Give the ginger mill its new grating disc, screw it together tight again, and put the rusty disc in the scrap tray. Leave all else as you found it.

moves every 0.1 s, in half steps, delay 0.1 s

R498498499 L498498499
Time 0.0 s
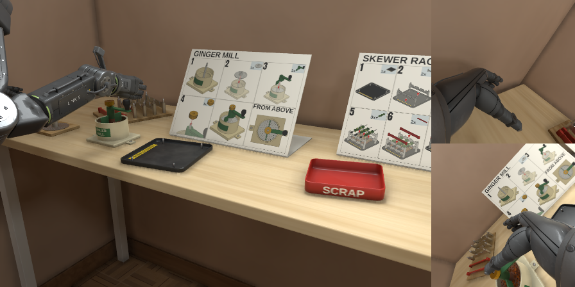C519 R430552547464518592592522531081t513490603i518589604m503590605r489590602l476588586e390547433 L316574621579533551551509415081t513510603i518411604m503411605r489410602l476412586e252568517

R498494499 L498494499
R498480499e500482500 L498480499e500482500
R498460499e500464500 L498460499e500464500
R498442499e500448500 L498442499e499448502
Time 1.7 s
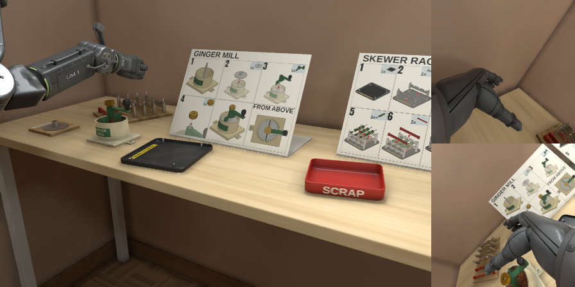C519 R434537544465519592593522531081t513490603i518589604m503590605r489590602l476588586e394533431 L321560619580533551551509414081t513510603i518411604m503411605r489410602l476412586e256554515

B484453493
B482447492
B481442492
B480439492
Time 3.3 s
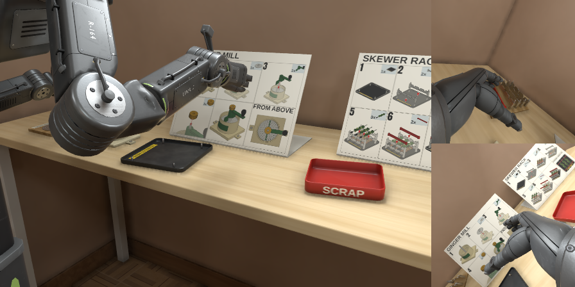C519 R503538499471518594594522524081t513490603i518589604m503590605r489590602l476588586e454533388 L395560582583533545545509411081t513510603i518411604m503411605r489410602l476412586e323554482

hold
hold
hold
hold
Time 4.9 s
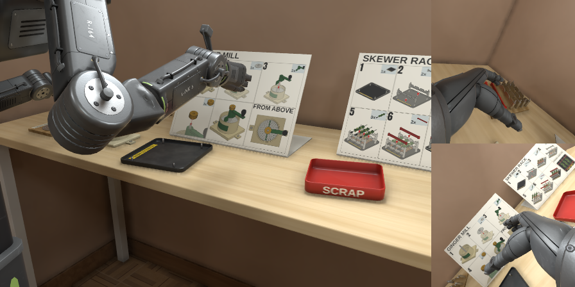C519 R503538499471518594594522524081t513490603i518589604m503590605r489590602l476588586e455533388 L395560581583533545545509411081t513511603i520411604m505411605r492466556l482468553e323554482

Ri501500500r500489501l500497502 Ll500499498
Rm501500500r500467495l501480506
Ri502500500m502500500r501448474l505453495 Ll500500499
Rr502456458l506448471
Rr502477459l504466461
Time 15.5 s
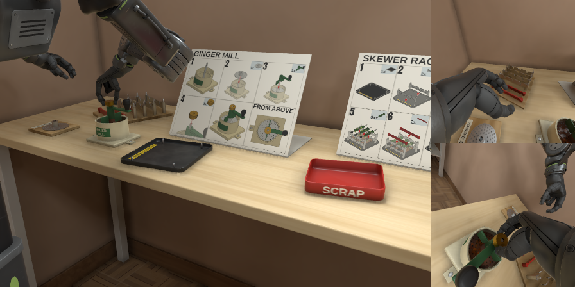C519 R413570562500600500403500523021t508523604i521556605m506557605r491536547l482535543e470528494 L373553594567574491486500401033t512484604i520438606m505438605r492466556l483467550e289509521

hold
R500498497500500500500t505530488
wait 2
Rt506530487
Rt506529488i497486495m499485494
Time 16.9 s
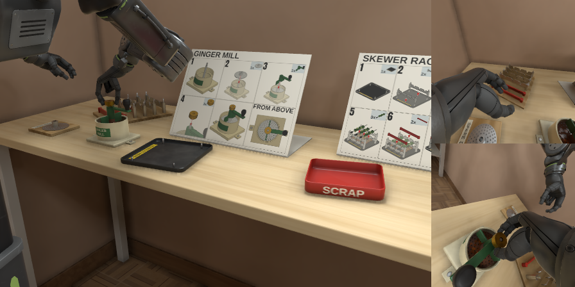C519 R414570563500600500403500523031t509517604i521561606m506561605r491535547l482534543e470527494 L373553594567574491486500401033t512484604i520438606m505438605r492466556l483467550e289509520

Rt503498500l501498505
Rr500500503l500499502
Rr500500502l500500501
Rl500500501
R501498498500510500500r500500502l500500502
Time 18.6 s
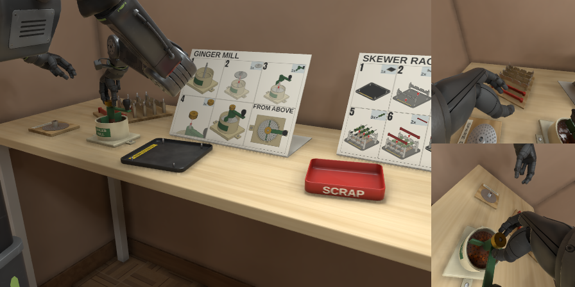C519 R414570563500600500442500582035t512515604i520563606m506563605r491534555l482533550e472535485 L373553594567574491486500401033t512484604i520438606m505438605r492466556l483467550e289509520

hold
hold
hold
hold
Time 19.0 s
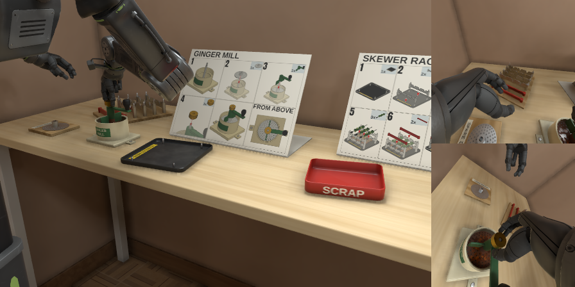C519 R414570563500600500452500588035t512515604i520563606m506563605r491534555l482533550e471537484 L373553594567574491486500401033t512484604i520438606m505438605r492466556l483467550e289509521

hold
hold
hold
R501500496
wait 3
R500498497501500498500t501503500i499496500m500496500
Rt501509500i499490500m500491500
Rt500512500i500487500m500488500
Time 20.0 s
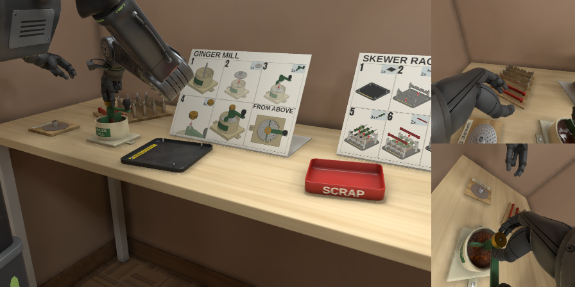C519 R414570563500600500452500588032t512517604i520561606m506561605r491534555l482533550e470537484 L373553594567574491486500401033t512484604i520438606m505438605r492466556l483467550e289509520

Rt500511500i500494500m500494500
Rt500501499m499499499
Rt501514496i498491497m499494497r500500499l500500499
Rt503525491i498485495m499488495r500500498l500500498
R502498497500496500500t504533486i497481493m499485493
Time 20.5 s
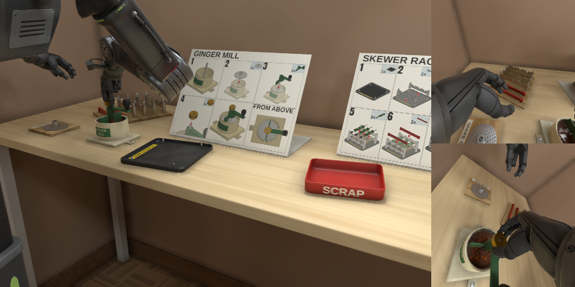C519 R414570563501600500452500588022t512521605i520557606m505555605r491534554l482533549e470537484 L373553594567574491486500401033t512484604i520438606m505438605r492466556l483467550e289509520

R502498497500482500500r500500498l501500498
R502498497500464500500t504533486i497481493m500485493r500500498l501501498
R501498498502450501500i497480493r500500498
R501498498502442501500t503532486r500500498l500500498
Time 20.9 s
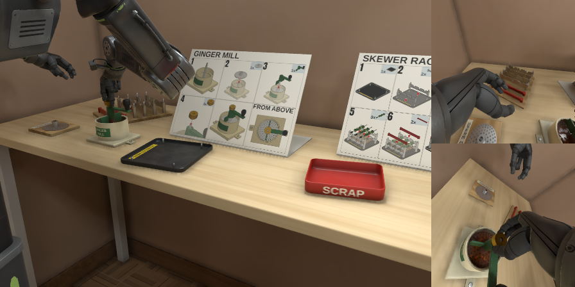C519 R414570563501600500443500582021t513522604i520556606m505554605r491534552l483533547e471536484 L373553594567574491486500401033t512484604i520438606m505438605r492466556l483467550e289509520

R501498498500440500500
R501498498500438500500r500500498l500500498
R501498498500438500500
R501498498499438502500
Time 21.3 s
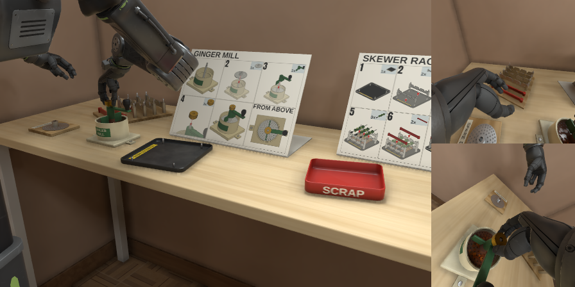C519 R414570563501600500419500559021t513522604i520557606m505554605r492534550l482533545e473532488 L373553594567574491486500401033t512484604i520438606m505438605r492466556l483467550e289509520

R502498497499440502500r500501498l500501498
R501498496500442500500
R501498496502458501500
hold
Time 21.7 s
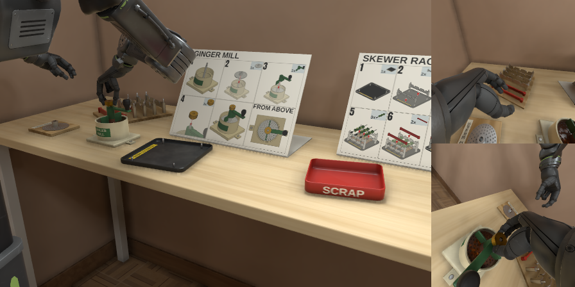C519 R413570563500600500404500527021t514522604i520557606m505554605r492535548l482534543e471527493 L373553594567574491486500401033t512484604i520438606m505438605r492466556l483467550e289509520

R502498497t502532486m499485494r500501499l500501500
R502498497500496500500
hold
hold
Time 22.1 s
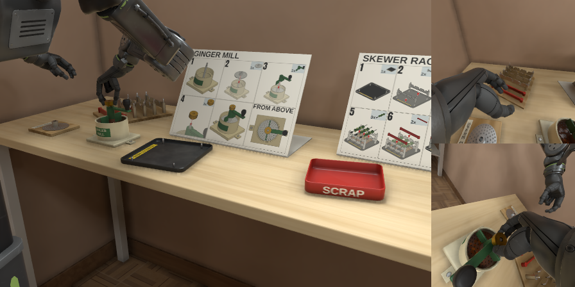C519 R413570563500600500403500523021t513522604i520557606m504554605r492536547l482535543e471527494 L373553594567574491486500401033t512484604i520438606m505438605r492466556l483467550e289509520

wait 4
R504498498
Rt501532486i498479492
hold
hold
Rt500517495i497490497m500492497
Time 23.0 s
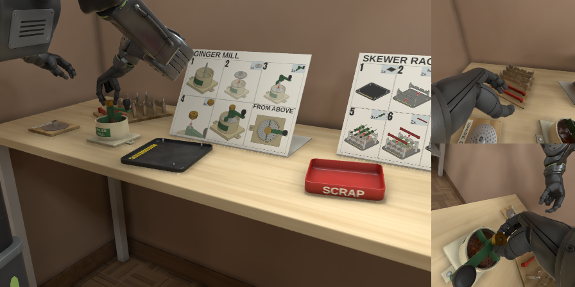C519 R413570563500600500403500523021t513522604i522556606m504555605r492536547l482535543e471527494 L373553594567574491486500401033t512484604i520438606m505438605r492466556l483467550e289509520

Rt501500500i499501500m500499500
Rt501499500i499502500m500501500
Rt501498500i499502500m500501500
Rt501498500i499501500m500501500
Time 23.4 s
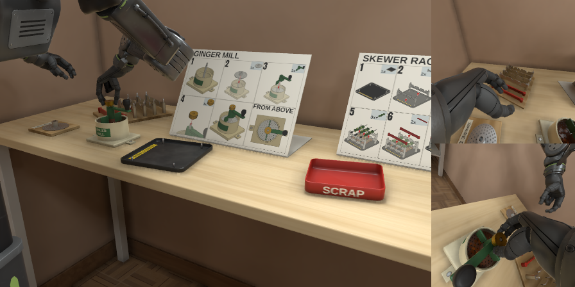C519 R414570563500600500403500523025t513520605i521559606m505557606r492536547l482535543e471527494 L373553594567574491486500401033t512484604i520438606m505438605r492466556l483467550e289509521

Rt501497500i499502500m500502500
Rt500494500i499506499m500507499r500500501l500499502
Rt500496500r500498505
Ri500502499m500504499r500499504l501498505
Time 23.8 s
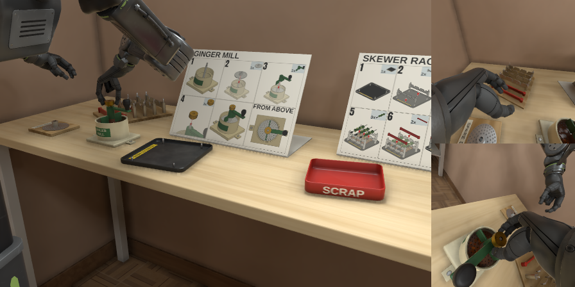C519 R414570563500600500403500523035t513516604i520564606m505562605r492535549l481534544e471527494 L373553594567574491486500401033t512484604i520438606m505438605r492466556l483467550e289509520

Rl500499502
Ri500498500m501500500r500500502l501498503
Rl501499502
R500498497500508500500r500500502l501499502
R501498496500524500500r500500502
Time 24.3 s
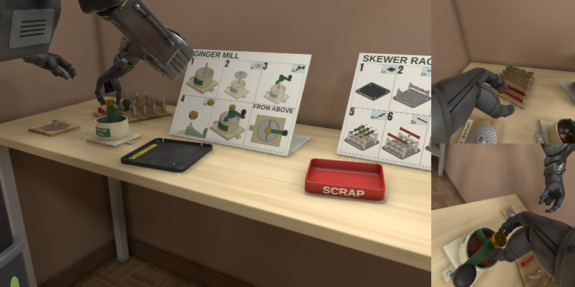C519 R414570563500600500403500524036t513515604i520563605m506564605r492534553l482532548e471527494 L373553594567574491486500401033t512484604i520438606m505438605r492466556l483467550e289509520

R501498496500538500500l500500501
R501498496502546501500r500500502
R502500497502550501500
R502498497502550501500l500501501
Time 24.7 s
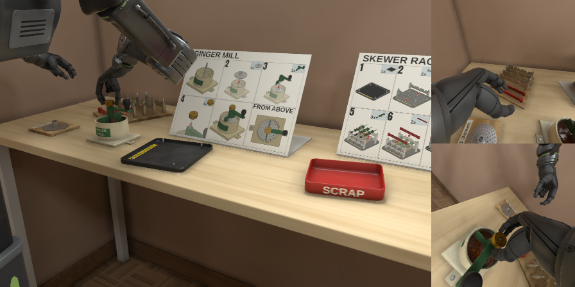C519 R414570563500600500411500545036t513515604i520563605m506564605r492534555l482532549e473529490 L373553594567574491486500401033t512484604i520438606m505438605r492466556l483467550e289509520

R501498498500550500500r500499500
R502498497500550500500
R502498497500550500500
R501498496502550501500
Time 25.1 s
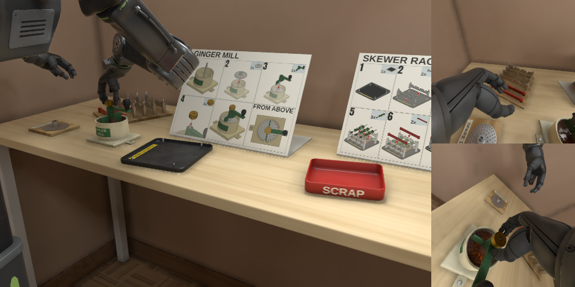C519 R414570563500600500424500565036t513515604i520563605m506564605r492534555l482533550e474531488 L373553594567574491486500401033t512484604i520438606m505438605r492466556l483467550e289509520

R500498497502552501500
R500500497502552501500
R501498498500544500500
hold
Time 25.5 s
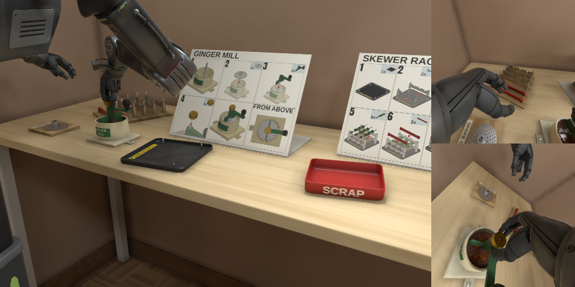C519 R414570563500600500447500585036t513515604i520563605m506564605r492533555l482533550e472535484 L373553594567574491486500401033t512484604i520438606m505438605r492466556l483467550e289509520

hold
hold
hold
hold
hold
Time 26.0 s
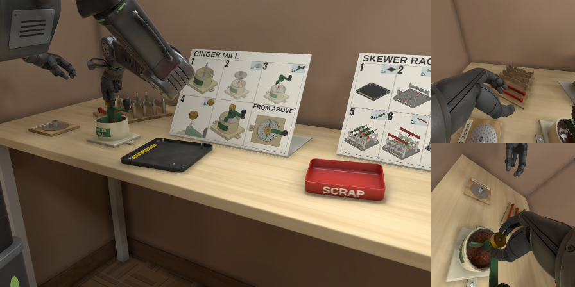C519 R414569563500600500452500588036t513515604i520563605m506564605r492533555l482533550e471536484 L373553594567574491486500401033t512484604i520438606m505438605r492466556l483467550e289509521

hold
R501500496
R498500496
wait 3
R502498497t499503500i500497500m500497500
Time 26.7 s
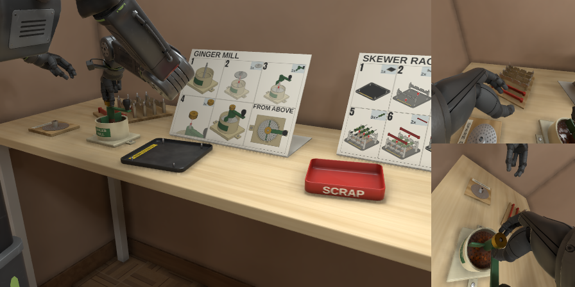C519 R414570563500600500452500588036t513515604i520563605m506564605r492533555l482533550e471536484 L373553594567574491486500401033t512484604i520438606m505438605r492466556l483467550e289509520

R504498498t499508500i500492500m500492500
Rt500512500i500488500m500488500
Rt500509500i500491500m500491500
R502500497t501508498i499497499m499498499l500500499
Rt502520493i498492496m499495496r500500498l500500498
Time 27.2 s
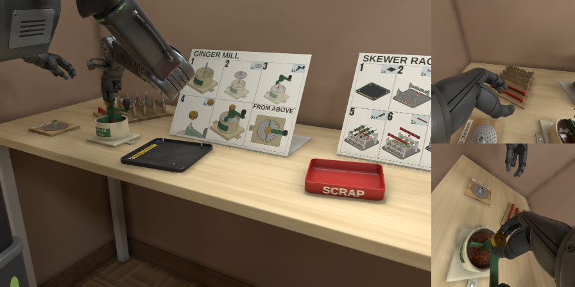C519 R414569563500600500452500588024t512520605i521557606m506556606r492533555l482533550e471536484 L373553594567574491486500401033t512484604i520438606m505438605r492466556l483467550e289509520

Rt503524490i498489495m499493495
R501500498502496501500t503521493i499489497m500493497r500500497l501500498
R501498498502482501500t503522493i498486496m500490497l501501498
R500498500500464500500r500500498
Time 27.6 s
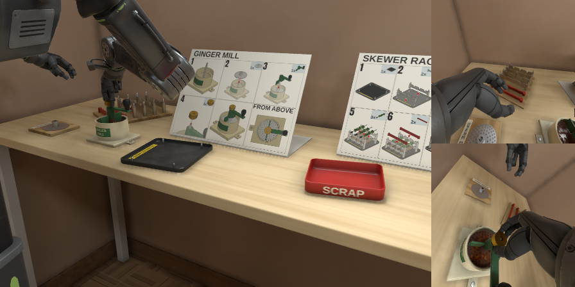C519 R414570563500600500451500587022t512523604i520558605m505556604r492533553l482533548e471536484 L373553594566574491486500401033t512484604i520438606m505438605r492466556l483467550e289509521

R500498500500450500500i498486496m500491497r500500498l500500498
R501498498500442500500
R501498498500440500500t502523492r500500498l500500498
R501498498502440501500
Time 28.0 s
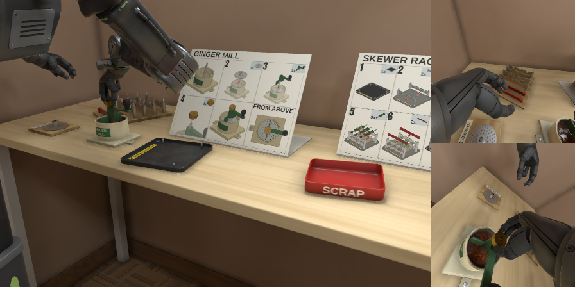C519 R414570563500600500430500572021t513522604i520558605m505555604r492533551l482533546e473533486 L373553594566574491486500401033t512484604i520438606m505438605r492466556l483467550e289509521

R500498497500440500500
R500498497500438500500r500501498l500501498
R500498497500438500500
R500498497502442501500
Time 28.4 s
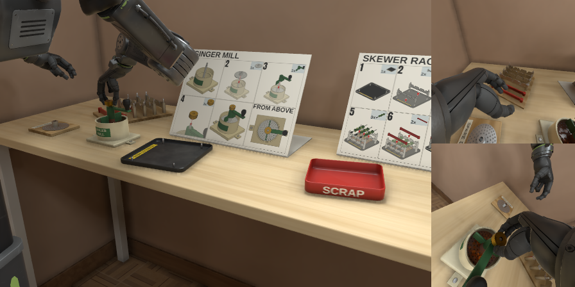C519 R414570563500600500409500541021t512522604i520558605m505555605r492534548l482535544e473528492 L373553594566574491486500401033t512484604i520438606m505438605r492466556l483467550e289509520

R500498497502458501500t503525490i498484495m500490496r499501499
Rt503522492i498486496m500492497
R502498497500490500500
R501498496500496500500r500501499
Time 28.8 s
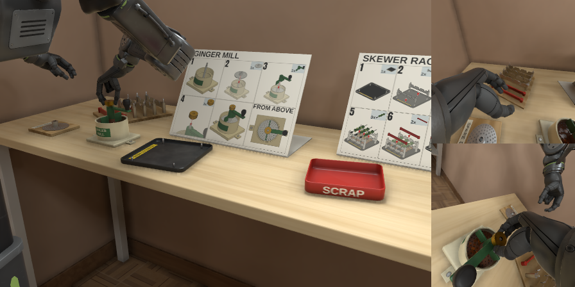C519 R414570563500600501403500524021t512523604i521558605m505555605r491535547l482535543e471527494 L373553594567574491486500401033t512484604i520438606m505438605r492466556l483467550e289509520

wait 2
Rt502518495i498488497m500493498
Rt500506498i499496499m500498499
Rt500499500i500501500m500501500
Rt500499500i500501500m500501500
Rt500499500i500502500m500502500
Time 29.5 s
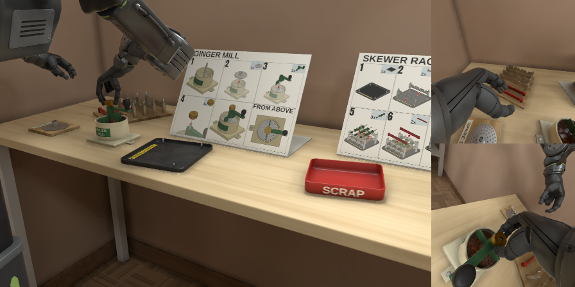C519 R414570563500600500403500523023t512521604i520559605m505556605r492535547l482535543e471527494 L373553594567574491486500401033t512484604i520438606m505438605r492466556l483467550e289509520

Rt500498500i500502500m500502500
Rt500495500i500505500m500506500r500499501l500500501
Ri500504500m500507500r500499503l501498502
Ri500502500m500505500r500499506l500498504
Rm500502500l500499503
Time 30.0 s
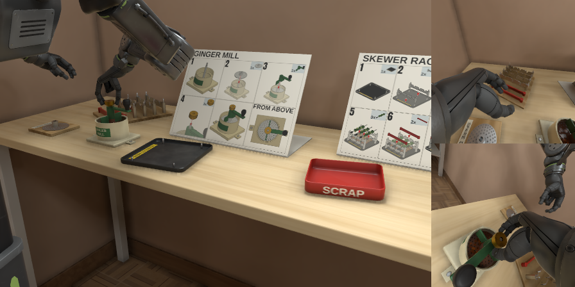C519 R414570563500600500403500523035t512516604i520564605m505564605r492534550l482533545e471527494 L373553594567574491486500401033t512484604i520438606m505438605r492466556l483467550e289509520

Rr500499503l500500502
Rr500500502l500500501
R502498497500502500500r500500502l500500501
R502498497500516500500r500500502l500500501
R502498497500530500500r500500502l501500501
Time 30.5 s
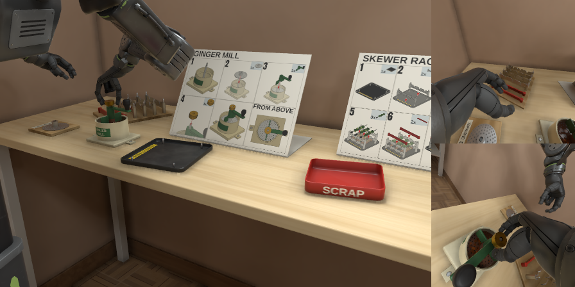C519 R414570563500600500403500523036t512515604i520564605m505564605r492534553l482533547e471527494 L373553594567574491486500401033t512484604i520438606m505438605r492466556l483467550e289509520

R502498497500542500500l501500501e517508481
R502498497500548500500l500500501
R502500497502550501500l500500502
R502500497502550501500
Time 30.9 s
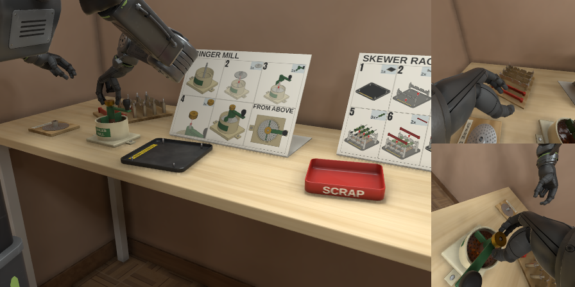C519 R414570563500600500409500541036t512515604i520564605m505564605r492534555l482533549e474528492 L373553594567574491486500401033t512484604i520438606m505438605r492466556l483467550e289509520

R502498497502552501500
R501498496500552500500
R500498497500552500500
R501498498500550500500
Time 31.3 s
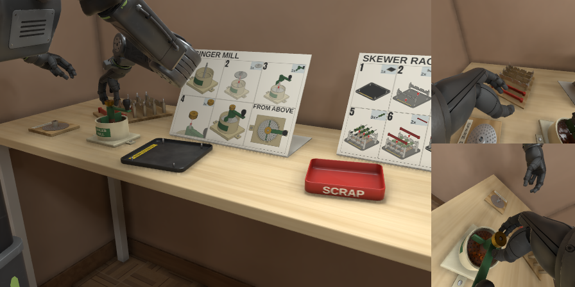C519 R414570563500600500426500568036t512515604i520564605m505564605r492534555l482533550e475531487 L373553594567574491486500401033t512484604i520438606m505438605r492466556l483467550e289509520

R502498497502550501500
R502498497502548501500
R502498497502536501500
hold
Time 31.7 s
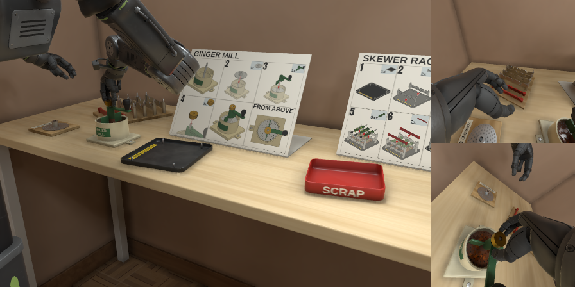C519 R414570563500600500445500583036t512515604i520564605m505564605r492534555l482533550e474534485 L373553594567574491486500401033t512484604i520438606m505438605r492466556l483467550e289509520

hold
hold
hold
hold
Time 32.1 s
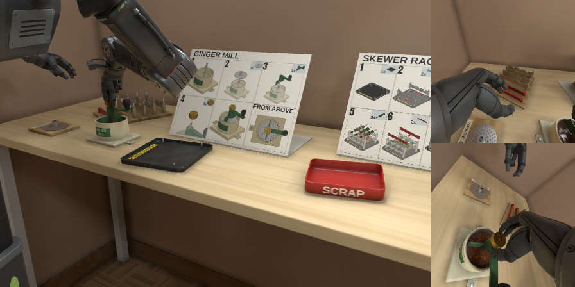C519 R414570563500600501452499588036t512515604i520564605m505564605r492534555l482533550e473535484 L373553594567574491486500401033t512484604i520438606m505438605r492466556l483467550e289509521

R500500497498500499500t501505500i500494500m500495500
Rt501511500i500488500m500489500
R500500497498498499500t500512500i500487500m500488500
R500500497t500508500i499498499m500493500
Rt501510497i498494497m500499498r500500499l500500499
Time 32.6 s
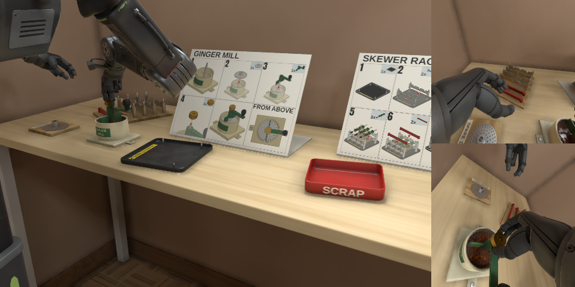C519 R414570563500600500452500588023t512520605i521557607m505555606r492534555l482533550e472535485 L373553594567574491486500401033t512484604i520438606m505438605r492466556l483467550e289509520

Rt503523492i498488496m500494496r500500497l500500498
Rt503526489i498485495m500492495l501500498
R500500497500498500500t503525490l501500498
R500498497500482500500t503527489i497483495m500490496r500500498l501501498
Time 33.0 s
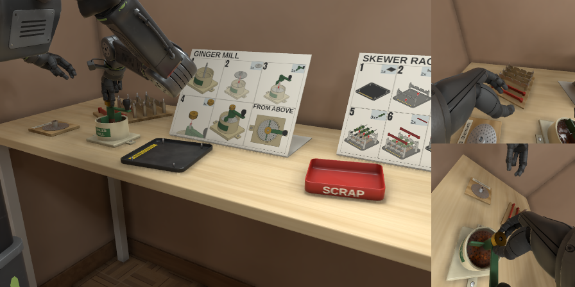C519 R414570563500600500451500587021t513522604i520558605m505555604r492534553l482533548e472535485 L373553594566574491486500401033t512484604i520438606m505438605r492466556l483467550e289509521

R498498499501464498500t502519494i498487497m500494498r500500498
R500498497500450500500r500500498l500500498
R501498498500442500500i499488496r500500498l500500498
R500498497500440500500r500500498
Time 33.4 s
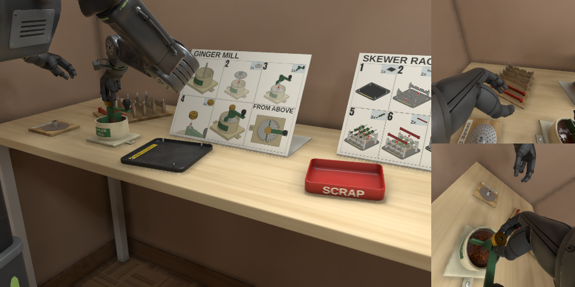C519 R414570563501600500436501577022t512522604i520558606m505555604r492534551l482534546e474533486 L373553594566574491486500401033t512484604i520438606m505438605r492466556l483467550e289509521

R500498497500438500500
R500498497502438501500r500501498l500500498
R500498497502438501500
R500498497500440500500
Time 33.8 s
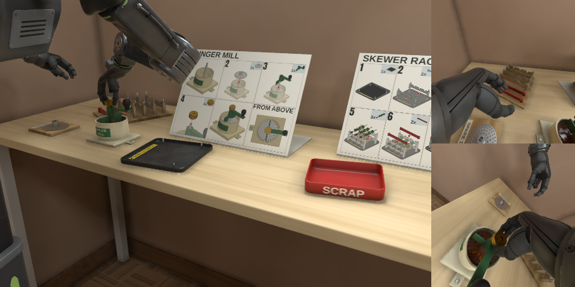C519 R414570563501600500412501548022t512522604i520558605m505555604r492534548l482534544e474528491 L373553594567574491486500401033t512484604i520438606m505438605r492466556l483467550e289509520

R500498497500442500500
R500498497500458500500t504519493r499501499l500501500
hold
hold
